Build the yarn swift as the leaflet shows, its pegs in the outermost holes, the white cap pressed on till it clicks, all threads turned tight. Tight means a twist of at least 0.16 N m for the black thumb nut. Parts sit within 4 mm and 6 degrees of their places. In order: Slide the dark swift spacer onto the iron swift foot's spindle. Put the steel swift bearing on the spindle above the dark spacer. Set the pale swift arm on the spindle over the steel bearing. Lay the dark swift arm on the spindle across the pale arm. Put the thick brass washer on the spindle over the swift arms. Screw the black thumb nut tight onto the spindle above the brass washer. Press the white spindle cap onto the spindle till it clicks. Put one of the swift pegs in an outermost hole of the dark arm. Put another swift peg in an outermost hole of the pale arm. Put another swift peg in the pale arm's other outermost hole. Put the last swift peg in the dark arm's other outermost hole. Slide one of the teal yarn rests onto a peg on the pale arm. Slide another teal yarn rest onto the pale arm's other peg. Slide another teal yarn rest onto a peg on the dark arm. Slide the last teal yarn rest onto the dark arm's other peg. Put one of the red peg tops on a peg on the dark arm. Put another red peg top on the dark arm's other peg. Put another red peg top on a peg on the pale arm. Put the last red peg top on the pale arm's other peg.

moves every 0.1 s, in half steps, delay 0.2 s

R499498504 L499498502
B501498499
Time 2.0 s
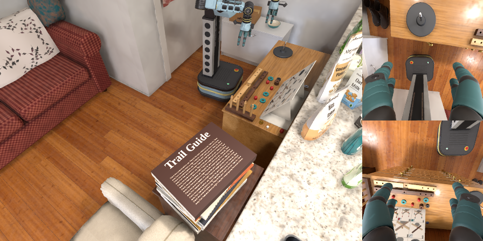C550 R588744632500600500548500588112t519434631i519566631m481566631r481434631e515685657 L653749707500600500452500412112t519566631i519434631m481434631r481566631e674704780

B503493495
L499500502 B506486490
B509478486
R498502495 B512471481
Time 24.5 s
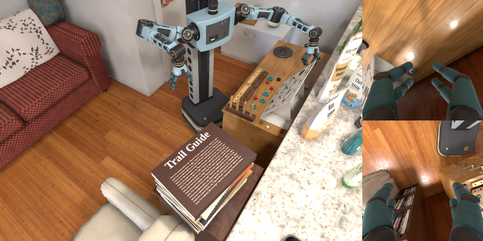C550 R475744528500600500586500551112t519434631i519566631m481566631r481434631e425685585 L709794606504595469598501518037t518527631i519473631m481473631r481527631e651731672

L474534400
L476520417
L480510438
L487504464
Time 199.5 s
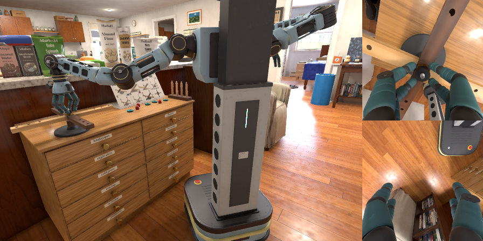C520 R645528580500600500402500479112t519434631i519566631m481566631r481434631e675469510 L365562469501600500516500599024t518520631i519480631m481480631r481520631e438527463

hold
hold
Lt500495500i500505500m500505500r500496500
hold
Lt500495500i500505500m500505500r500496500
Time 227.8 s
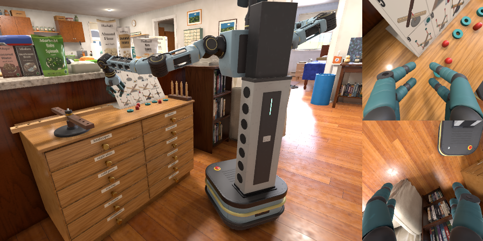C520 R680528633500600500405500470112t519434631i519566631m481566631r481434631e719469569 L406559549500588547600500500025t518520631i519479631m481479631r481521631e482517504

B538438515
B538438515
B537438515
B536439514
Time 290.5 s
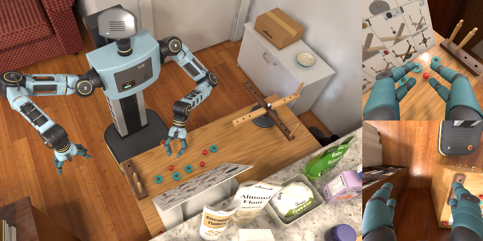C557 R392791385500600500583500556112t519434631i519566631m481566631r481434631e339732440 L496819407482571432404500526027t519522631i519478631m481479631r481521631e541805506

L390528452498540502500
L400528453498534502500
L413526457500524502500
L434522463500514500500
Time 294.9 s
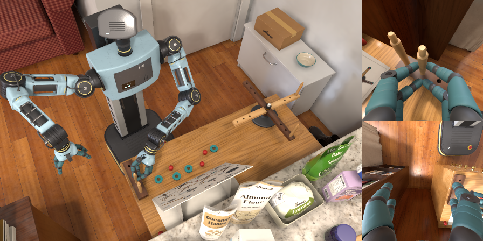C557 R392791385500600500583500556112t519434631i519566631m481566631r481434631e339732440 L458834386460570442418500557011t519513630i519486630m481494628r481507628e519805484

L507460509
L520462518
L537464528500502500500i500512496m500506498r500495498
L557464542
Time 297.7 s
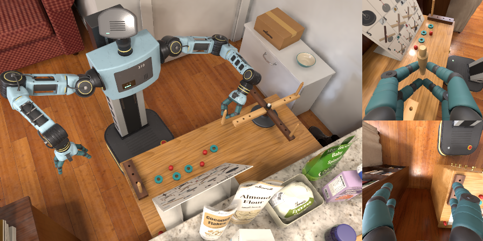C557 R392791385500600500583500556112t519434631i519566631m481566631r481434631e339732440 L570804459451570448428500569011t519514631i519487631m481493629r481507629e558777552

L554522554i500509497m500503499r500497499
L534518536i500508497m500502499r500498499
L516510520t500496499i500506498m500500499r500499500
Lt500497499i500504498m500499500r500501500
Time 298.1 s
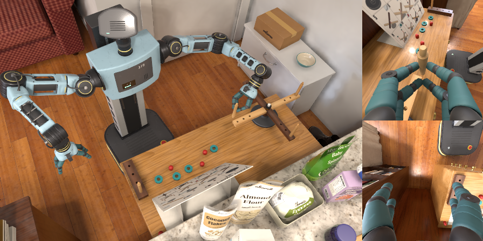C557 R393791385500600500583500556112t519434631i519566631m481566631r481434631e339732440 L583808470450570449428500570011t519514631i519487631m481494629r481507629e557776553

Lt500498499i500503499m500498501r500502501
Lm500498501r500503501
Lr500502501
Lt500496499i500505499m500501500r500499500
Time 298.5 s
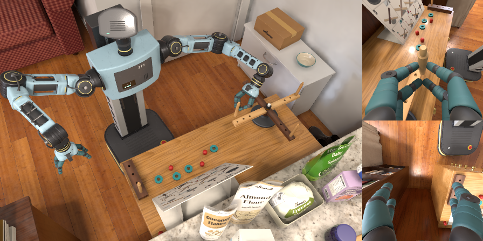C557 R392791385500600500583500556112t519434631i519566631m481566631r481434631e339732440 L584809471451571449428500570012t519514631i519486631m481492629r481508629e557776553

Li500507498m500503499r500497499
Lt500495498i500507497
hold
Lt500496499i500505498m500499500r500501500
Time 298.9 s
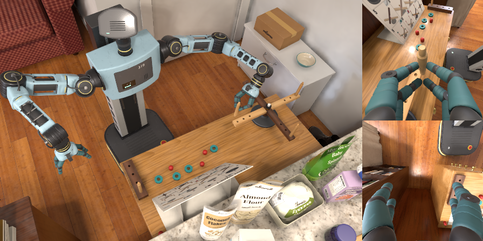C557 R392791385500600500583500556112t519434631i519566631m481566631r481434631e339732440 L584809471451571449428500570011t519514631i519486631m481493629r481508629e557776553

Lt500497499
hold
hold
Lt500496499i500506498m500501500r500499500
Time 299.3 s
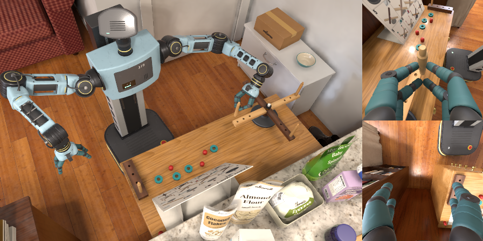C557 R392791385500600500583500556112t519434631i519566631m481566631r481434631e339732440 L584809471451571449428500570011t519513631i519486631m481492629r481509629e557776553

Li500507498m500502500r500498500
L498498500
Li500506498m500501500r500499500
Lt500497499i500505499m500499500r500501500
Lt500498499i500504499m500498500r500502500
Li500503499
Li500503499m500498501r500502501
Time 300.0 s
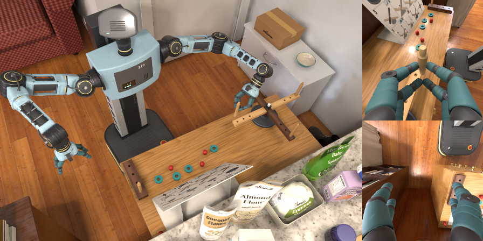C557 R392791385500600500583500556112t519434631i519566631m481566631r481434631e339732440 L584809471451571449428500570011t519513631i519486631m481492630r481508630e557776553

L500502500
L509510491498500502500t500497499i500505498m500501500r500499500
L518520482
L522524479498500502500
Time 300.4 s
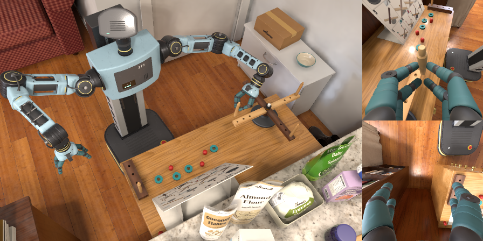C557 R392791385500600500583500556112t519434631i519566631m481566631r481434631e339732440 L584809471451571449428500570012t519514631i519486631m481490630r481510630e558777552

L518522482
L509518491i500504499m500499500r500501500
L504514498500500500500
L500514500i500503499
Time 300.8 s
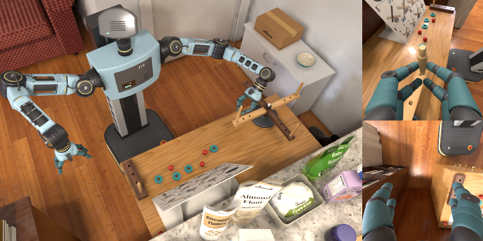C557 R393791385500600500583500556112t519434631i519566631m481566631r481434631e339732440 L588813467449569449429499570011t519514631i519486631m481492630r481509630e558781546

L498512500i500504499
L498514500m500501500r500499500
L498512502i500505498
L498514502i500506498
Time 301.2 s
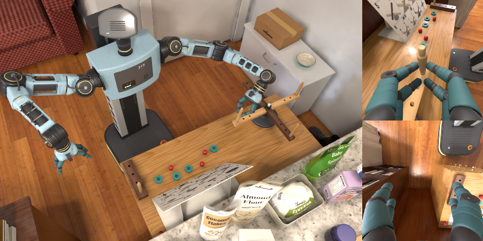C557 R392791385500600500583500556112t519434631i519566631m481566631r481434631e339732440 L588816467449569449429499570012t519514631i519486631m481491630r481510630e558782545

L498512502i500505498
L498508502
Li500504499m500499500r500501500
Lt500498499i500503499
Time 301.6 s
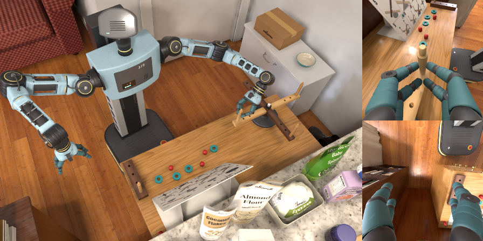C557 R392791385500600500583500556112t519434631i519566631m481566631r481434631e339732440 L588818467449569449429499570011t519514631i519486631m481492630r481509630e558783545

hold
hold
Lt500496499i500506498m500501499r500498499
L500500500t500498500i500503499m500501500r500499500
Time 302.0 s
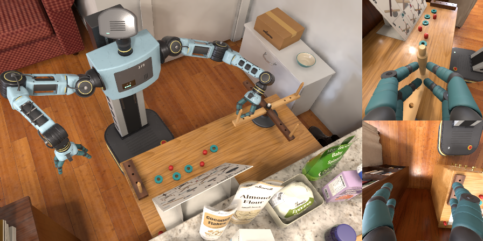C557 R392791385500600500583500556112t519434631i519566631m481566631r481434631e339732440 L588819467449569449429499570012t519514631i519486631m481491630r481510630e558783545

Lt500501500i500499500m500500501r500501500
Lt500503500i500498500m500497501r500503501
Lt500504500i500496500m500495500r500505500
Lt500509500i500491500m500488500r500512501
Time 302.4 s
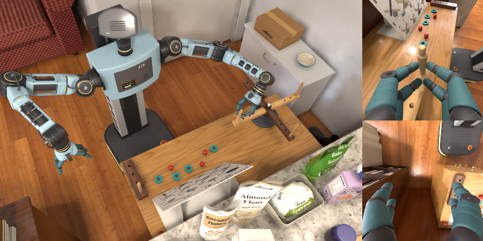C557 R392791385500600500583500556112t519434631i519566631m481566631r481434631e339732440 L588819467449569449429499570013t519515631i519485631m481491630r481510630e558783545

Lt500507500i500493500m500488501r500511501
Li500495500r500509501
hold
Lm500497500
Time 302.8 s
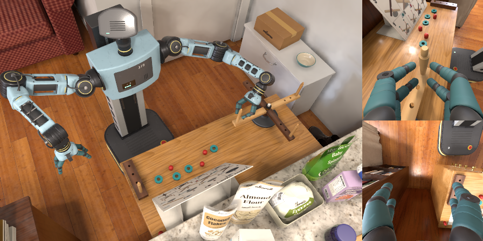C557 R392791385500600500583500556112t519434631i519566631m481566631r481434631e339732440 L588819467449569449429499570029t519523631i519478631m481480631r481520631e558783545

hold
hold
hold
L514492519t500498499i500504499m500504499r500496499
L532484537t500494499i500510498m500509498r500491498
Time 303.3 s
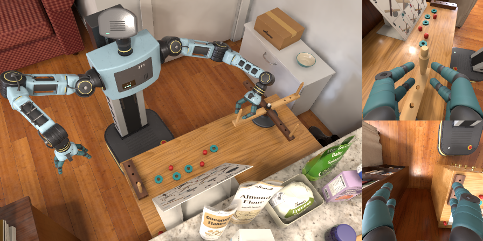C557 R392791385500600500583500556112t519434631i519566631m481566631r481434631e339732440 L588819467449569449429499570031t519523631i519477631m481476631r481523631e558783545

L546476549t500498499i500503499m500502499r500497499
L551470547500498500500t500496499i500507498m500506498r500494498
L547460529t500502501i500496501m500497501r500504501
L539452506
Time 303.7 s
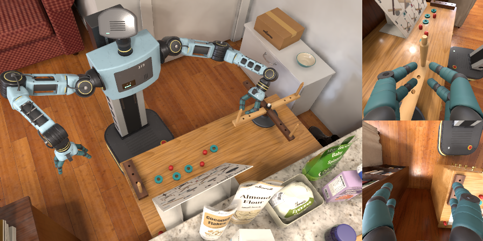C557 R392791385500600500583500556112t519434631i519566631m481566631r481434631e339732440 L596815474449569448428499570021t519519630i519483630m481482630r481517630e559781543

L526444477502498498500
L513438450502496498500
L496432424
L480434406500496498500
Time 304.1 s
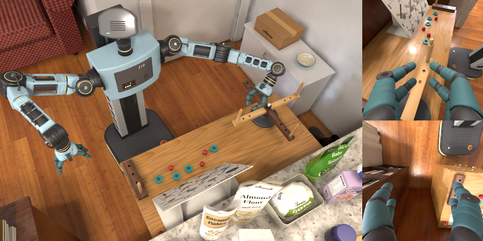C557 R393791385500600500583500556112t519434631i519566631m481566631r481434631e339732440 L601806472450569448427499569026t519521631i519479631m481479631r481521631e561777535

L464440393500494498500
L454448390
L444456391500494500500e497498458
L436464392498494500500
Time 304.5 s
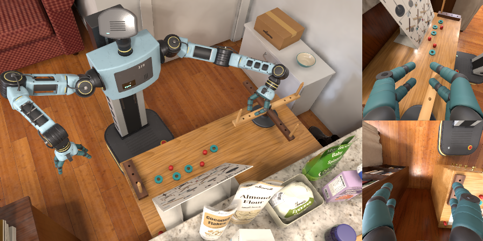C557 R392791385500600500583500556112t519434631i519566631m481566631r481434631e339732440 L596795453452570447426499567026t519521631i519479631m481479631r481521631e562775525

L426474395498494500500
L420482398498494500500
L415490401498494500500
L409496405498494500500
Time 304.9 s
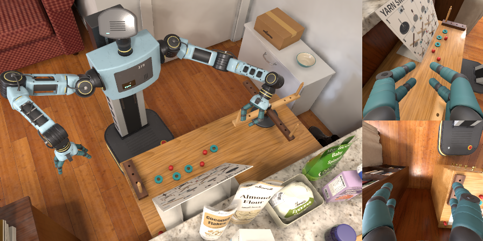C557 R392791385500600500583500556112t519434631i519566631m481566631r481434631e339732440 L583790434454571446423499564026t519521631i519479631m481479631r481521631e560776518

L404504412
L398508417498496500500
L395514423498494500500e487520469
L391520427
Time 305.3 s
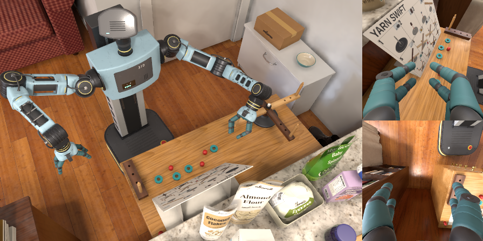C557 R392791385500600500583500556112t519434631i519566631m481566631r481434631e339732440 L566790417456571445421500562026t519521631i519479631m481479631r481521631e558780511

L388526436498494500500
L387530442
L383532446500496500500
L382536453500496502500
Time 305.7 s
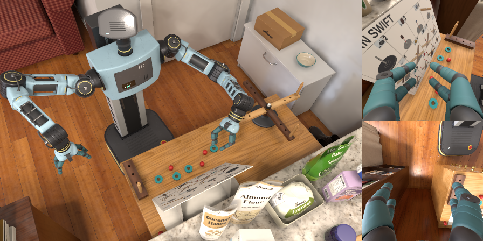C557 R392791385500600500583500556112t519434631i519566631m481566631r481434631e339732440 L546794405459571443419500559026t519521631i519479631m481479631r481521631e554784506

L381540457500496502500
L381542463498496500500
L382544467498498500500
L380546473
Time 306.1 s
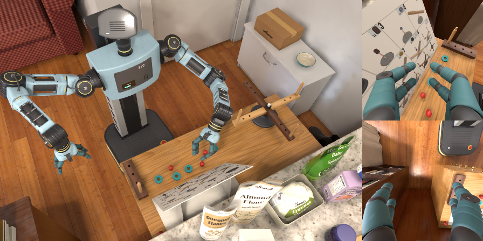C557 R392791385500600500583500556112t519434631i519566631m481566631r481434631e339732440 L525801396460571442418500557026t519521631i519479631m481479631r481521631e549790500

L379548477
L379550479e463524470
L379550481
L381550481
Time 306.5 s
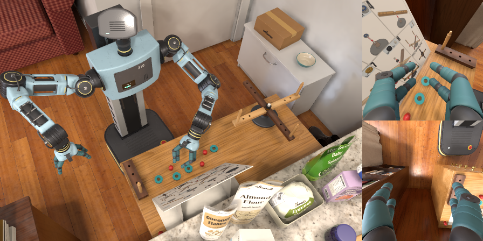C557 R392791385500600500583500556112t519434631i519566631m481566631r481434631e339732440 L503810391460571442418500557026t519521631i519479631m481479631r481521631e542795494

L381552481
L387552476
L398552473
L416550469
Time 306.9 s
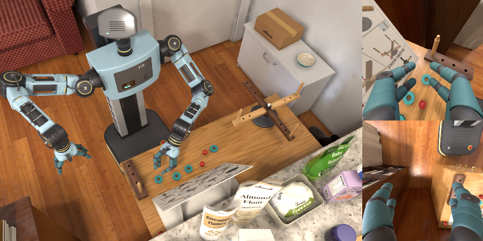C557 R392791385500600500583500556112t519434631i519566631m481566631r481434631e339732440 L481819387460571442418500557027t519521631i519479631m481479631r481521631e533799488

L440546470
L461538472
L480524484
hold
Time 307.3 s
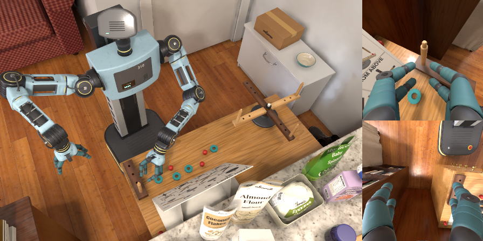C557 R392791385500600500583500556112t519434631i519566631m481566631r481434631e339732440 L469828382460571442418500557026t519521631i519479631m481479631r481521631e523801482

hold
hold
hold
hold
hold
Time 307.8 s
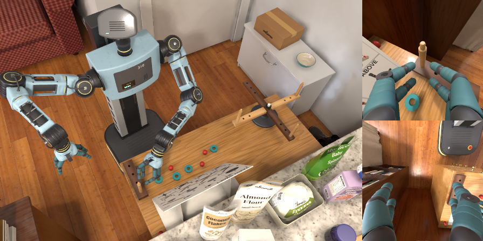C557 R392791385500600500583500556112t519434631i519566631m481566631r481434631e339732440 L467829381460571442418500557026t519521631i519479631m481479631r481521631e522801482

L500498502
hold
L502498502
L502498502
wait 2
L495510494
L491520487
L486524483
L486518481
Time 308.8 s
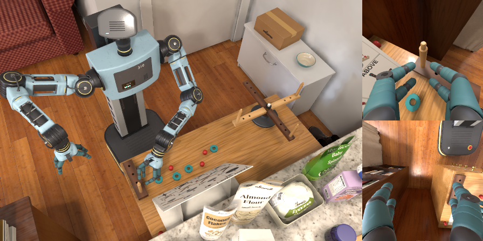C557 R392791385500600500583500556112t519434631i519566631m481566631r481434631e339732440 L467830380460571442418500557026t519521631i519479631m481479631r481521631e520801481

L488512483
L488508485
L493504491
hold
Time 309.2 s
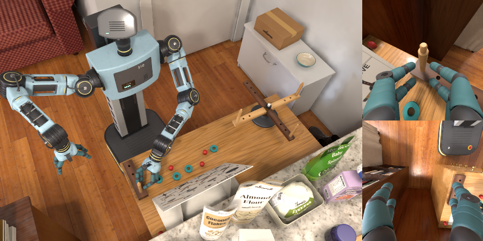C557 R392791385500600500583500556112t519434631i519566631m481566631r481434631e339732440 L465834376460571442418500557026t519521631i519479631m481479631r481521631e516800478

hold
hold
hold
hold
hold
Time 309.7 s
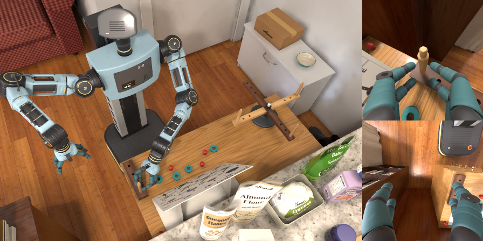C557 R392791385500600500583500556112t519434631i519566631m481566631r481434631e339732440 L464834375460571442418500557026t519521631i519479631m481479631r481521631e516800478

Lt500495500i500505500m500504500r500495500
hold
Lt500495500i500505500m500504500
Lt500495500i500505500m500504500r500495500
Li500504500m500504500
Lt500499500m500501500r500498500
